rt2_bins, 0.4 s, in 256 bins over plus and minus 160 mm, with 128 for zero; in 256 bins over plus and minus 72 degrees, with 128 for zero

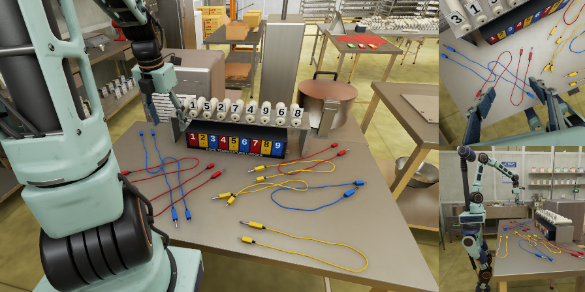R 457 70 1110, 11 -4 -99, -26 -97 1, 88. Base. Camera -110 -181 1465, 79 13 -60, 14 -99 -3

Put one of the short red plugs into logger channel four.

0 157 89 65 125 118 106 149 128 128 128
